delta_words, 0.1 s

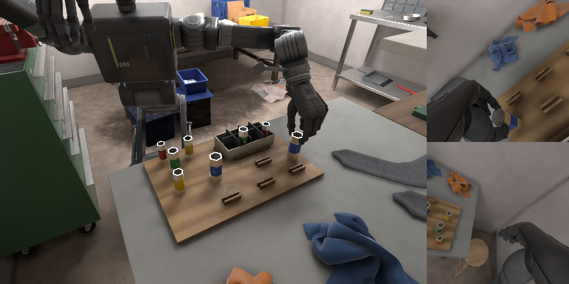R -285 130 556, 0 100 0, 8 0 -100, 96, tips 15 -12 123, 21 106 124, 4 106 125, -13 107 122, -28 104 102. L 216 383 513, 0 100 0, -39 0 92, 14, tips 15 -26 125, 15 -66 126, 6 -44 74, -10 -41 66, -22 -39 60. Camera 467, -1 61 79, 100 2 0

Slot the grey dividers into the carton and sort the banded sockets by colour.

R right 0 tipaway 0 L right 0 close 14t501489497i502511496m500500497r500500497l501500497
